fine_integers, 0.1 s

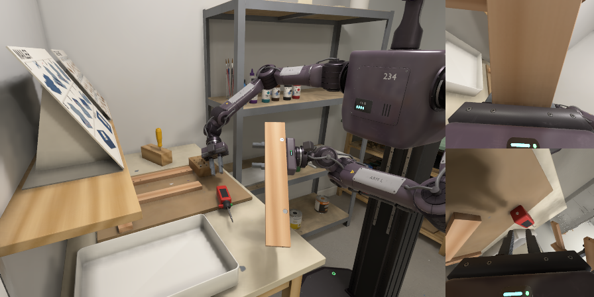R 514 -361 105, 20 75 -64, -78 51 36, 25. L 477 -117 266, 87 -49 0, -36 -65 67, 59. Base. Camera 861 525 574, -36 -86 -36, -92 39 -1
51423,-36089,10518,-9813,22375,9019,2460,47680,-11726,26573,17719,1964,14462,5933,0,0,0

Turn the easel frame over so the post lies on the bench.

51024,-39938,10795,-7831,24810,8697,2042,48710,-9924,28197,17045,3884,12870,4974,21,6,-1
